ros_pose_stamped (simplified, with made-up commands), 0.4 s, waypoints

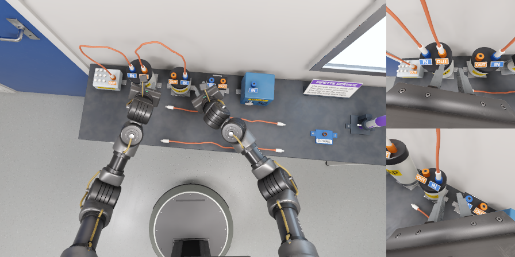R 705 -59 184, 73 23 -65, 51 -82 27, 30. L 716 152 209, 72 0 -70, -25 -93 -26, 30. Base. Camera 364 -23 1186, 17 0 -99, -2 -100 0
right_pose: {position: {x: 0.7050, y: -0.0592, z: 0.1838}, orientation: {x: 0.856, y: 0.302, z: 0.420, w: 0.012}}
right_gripper: {position: 0.0303}
left_pose: {position: {x: 0.7159, y: 0.1521, z: 0.2089}, orientation: {x: -0.906, y: 0.167, z: -0.383, w: 0.070}}
left_gripper: {position: 0.0304}
base: {forward: 0.0000, left: 0.0000, turn_left: 0.000}

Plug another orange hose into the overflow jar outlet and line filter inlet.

right_pose: {position: {x: 0.6518, y: -0.1477, z: 0.1500}, orientation: {x: 0.783, y: 0.458, z: 0.369, w: 0.204}}
left_pose: {position: {x: 0.6776, y: 0.1352, z: 0.1886}, orientation: {x: -0.841, y: 0.368, z: -0.330, w: 0.217}}
